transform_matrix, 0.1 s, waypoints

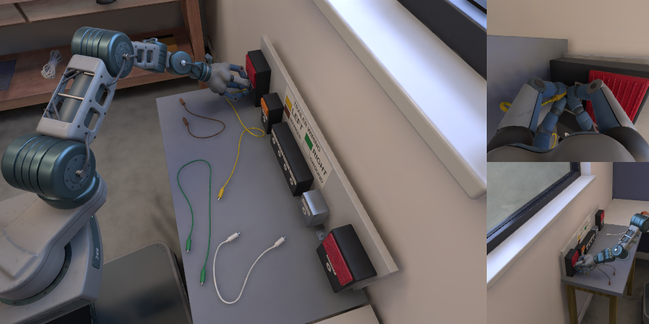R 740 386 859, 82 -14 -55, 27 -76 59, 10, tips 0 -18 156, 10 0 153, 0 10 153, -17 0 157. Base. Camera 410 -312 1556, 23 49 -84, 91 -41 0
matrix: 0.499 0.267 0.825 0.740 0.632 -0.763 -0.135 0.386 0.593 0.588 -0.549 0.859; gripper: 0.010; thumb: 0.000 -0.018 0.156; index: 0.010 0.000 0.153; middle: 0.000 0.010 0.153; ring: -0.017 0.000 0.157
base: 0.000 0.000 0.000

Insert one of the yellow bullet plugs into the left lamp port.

matrix: 0.493 0.263 0.829 0.740 0.634 -0.761 -0.136 0.386 0.596 0.593 -0.542 0.859; gripper: 0.000; thumb: 0.000 -0.009 0.151; index: 0.004 0.000 0.149; middle: 0.000 0.004 0.149; ring: -0.004 -0.003 0.149
